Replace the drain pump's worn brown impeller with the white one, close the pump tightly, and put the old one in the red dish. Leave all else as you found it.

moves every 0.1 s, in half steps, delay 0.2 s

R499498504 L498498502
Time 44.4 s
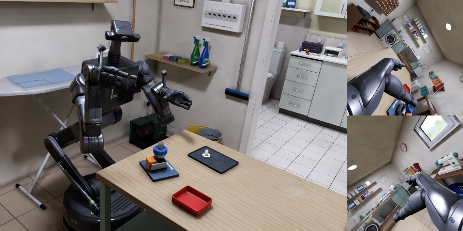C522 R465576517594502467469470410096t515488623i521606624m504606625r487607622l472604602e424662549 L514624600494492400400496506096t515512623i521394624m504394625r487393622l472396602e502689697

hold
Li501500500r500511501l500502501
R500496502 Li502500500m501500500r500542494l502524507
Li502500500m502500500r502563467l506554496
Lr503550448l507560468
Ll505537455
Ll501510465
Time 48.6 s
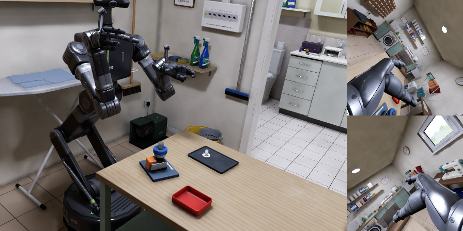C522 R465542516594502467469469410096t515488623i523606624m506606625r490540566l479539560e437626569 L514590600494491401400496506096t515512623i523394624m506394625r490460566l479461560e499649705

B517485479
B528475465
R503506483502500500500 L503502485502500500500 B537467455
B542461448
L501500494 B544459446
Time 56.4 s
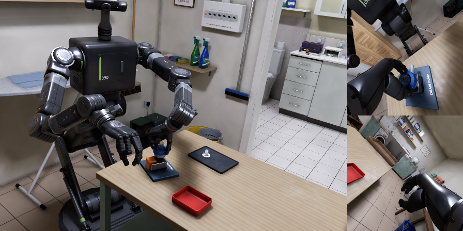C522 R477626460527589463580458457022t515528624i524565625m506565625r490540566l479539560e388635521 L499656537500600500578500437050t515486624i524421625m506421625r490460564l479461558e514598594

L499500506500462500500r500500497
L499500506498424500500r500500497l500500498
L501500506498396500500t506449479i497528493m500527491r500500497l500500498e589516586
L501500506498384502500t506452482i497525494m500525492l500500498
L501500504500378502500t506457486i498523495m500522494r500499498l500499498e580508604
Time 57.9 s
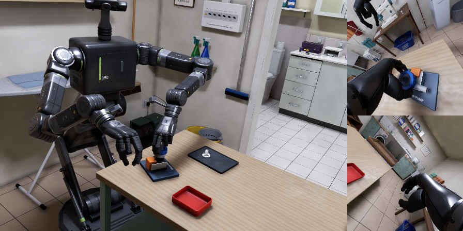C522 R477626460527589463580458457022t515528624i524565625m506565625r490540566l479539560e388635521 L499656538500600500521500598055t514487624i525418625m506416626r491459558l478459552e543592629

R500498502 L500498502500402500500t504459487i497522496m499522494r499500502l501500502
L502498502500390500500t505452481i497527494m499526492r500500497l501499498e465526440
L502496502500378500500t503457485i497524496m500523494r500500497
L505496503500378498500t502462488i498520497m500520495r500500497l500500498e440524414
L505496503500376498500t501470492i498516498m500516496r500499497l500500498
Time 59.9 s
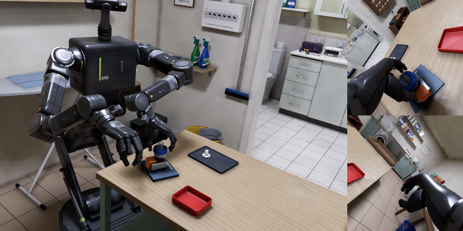C522 R477626460527589463580458457022t515528624i524565625m506565625r490540566l479539560e388635521 L499656538501600500400501499068t515495624i524413625m506412625r490459562l478461558e520586598

L500496502500622500500t499499500r500500502l500500501
L501498504500620500500r500500502l500500501e563478579
L500496502498620500500r500500502e555478579
L500498502498618500500
L500498502498604500500r500501501e529478553
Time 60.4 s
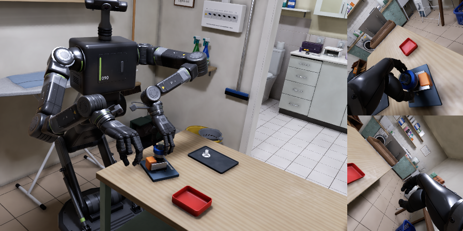C522 R477626460527589463580458457022t515528624i524565625m506565625r490540566l479539560e388635521 L499656538500600501449500586065t515493624i524413625m506413625r490459565l479461560e536580615

L500498502500584502500
L500496502500574502500
L502496500498568502500
L504496499498560500500
L504496499498556500500e508528509
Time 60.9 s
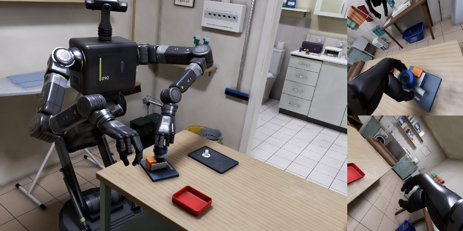C522 R477626460527589463580458457022t515528624i524565625m506565625r490540566l479539560e388635521 L499656538500600501522499597065t515493624i524413625m506413625r490460566l479461560e540574624

L500498500500556500500e512568510
L498500502500558500500e510592510
L499500504500570500500e500606500
L501496504498584500500e485608485
L501500504498596500500
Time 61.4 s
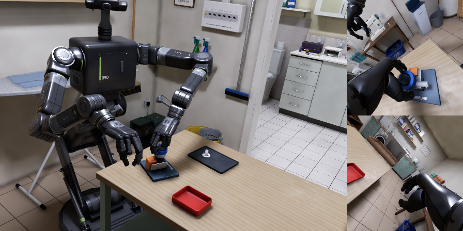C522 R477626460527589463580458457022t515528624i524565625m506565625r490540566l479539560e388634521 L499656538500600500567499575065t515493624i524413625m506413625r490460566l479461560e541589625

L498498502500608500500
L498498500500618498500
L496498501500622498500
L498498502500618498500t500494500i500505500m500505500
L500496502500612498500e408480407
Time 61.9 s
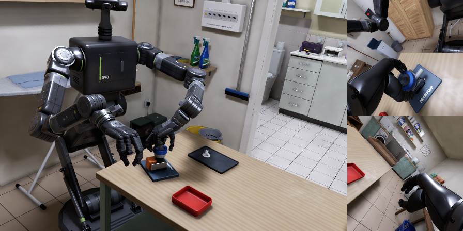C522 R477626460527589463580458457022t515528624i524565625m506565625r490540566l479539560e388634521 L499656538500600500600500492065t515493624i524413625m506413625r490460566l479461560e528600608

L501496504500588498500t500494500i500505500m500505500
L501494504500550498500t500500501i500505500m500505500
Lt500495500i500502500m500502500
Lt501478497i499509499m500508498r500500498l500499498
Lt503458489i498518497m499517495r500500497l501500497
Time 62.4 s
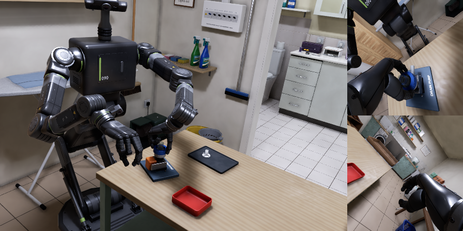C522 R477626460527589463580458457022t515528624i524565625m506565625r490540566l479539560e388635521 L499656538499600500577501437054t516490625i524421625m506420625r490460566l479461560e515598595

L500498502502496498500t505449481i498523494m499523492l501500497
L498498502500464498500t504455486i498519496m500520494r500500497l501500497
L498498502500428498500t503460488r500500497e559508551
L501498504500398498500t501468492i499515497m500515496l500500498
L501498504500384500500t500476496i499511499m500511498r500500497l500500498e587510595
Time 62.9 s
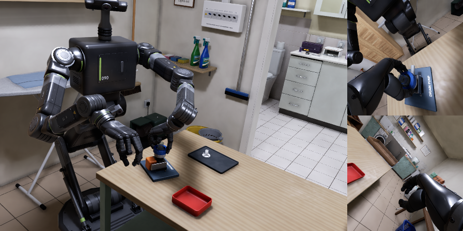C522 R477626460527589463580458457022t515528624i524565625m506565625r490540566l479539560e388635521 L499656538500600500590500456049t516486625i524423625m506421625r491460561l479461555e520599599

L503498504498378500500t500484498i499507500m500508499l500500498
L502498502498378500500t501488499i499505500m500506500r499499497l500499498e571494600
L502498502498388500500t501491499i499504499m499505499l500499498
L504498501500402500500t501493499i499503499e538460558
L505500503500412498500i499505499r500498500l500499499
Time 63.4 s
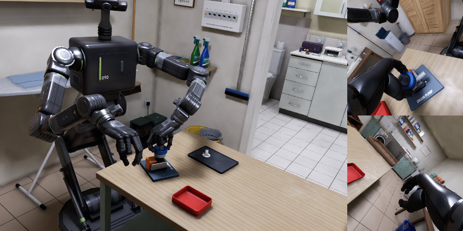C522 R477626460527589463580458457022t515528624i524565625m506565625r490540566l479539560e388634521 L499655538500600500586500551051t515486625i524421626m506419625r490460558l479460552e538599622

L505498503500422498500t502488499i499508500m500509499l500499500
L505498503498428498500t502479497i499512499m500514498e508444511
L505498503500432498500t502470493i499517497m500518496
L503500505500430498500t502471494m500517496r500499499
L503500505500426498500t501475495i498514498m500514497l500500499e496492491
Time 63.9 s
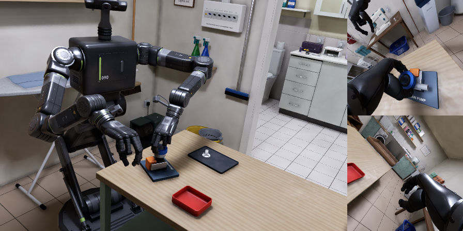C522 R477626460527589463580458457022t515528624i524565625m506565625r490540566l479539560e388634521 L498655538500600500536500593050t516485624i524421626m506420625r490458558l478459552e542586627

L505500505500422498500t501479496i498511498m499512497
L505500505502412498500t501485498i498508499m499510498r500500499
L505498505502398498500t501488498i499508499m500509498e473522448
L505498505502384498500t500489499i499509499
L505498505502378498500t499486498i499511499m500512498e446520417
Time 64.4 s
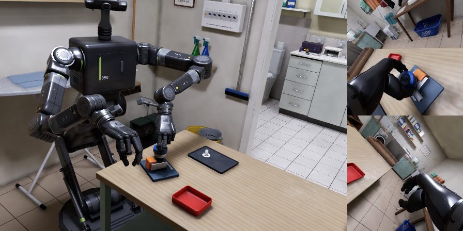C522 R477626460527589463580458457022t515528624i524565625m506565625r490540566l479539560e388634521 L498655537499600500467500594050t517485624i524420625m506419625r490457556l478459551e539589622

L505498505502376498500t499483497i498513498m499513497
L503498505502376498500t499480496m499514497e428528417
L504500507502376498500m499512497e425516421
L502500510504378499500m500512498e424480426
L502498508502380500500t499489499i499506500m500506499e428484435
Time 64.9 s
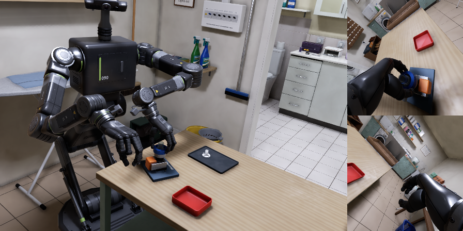C522 R477626459527589463580458457022t515528624i524565625m506565625r490540566l479539560e388634521 L499655537499600499402499519050t517486624i524421625m506421625r490457556l478459551e525594602

L502498508502388498500t499499500i500501500m500501500e435514452
L500498508502410500500t499500500i500499500m500499500e450524467
L500498508502452500500t499501500i500498500m500498500e472510481
Lt500501500i500497500m500497500
Lt500501500i500497500m500496500
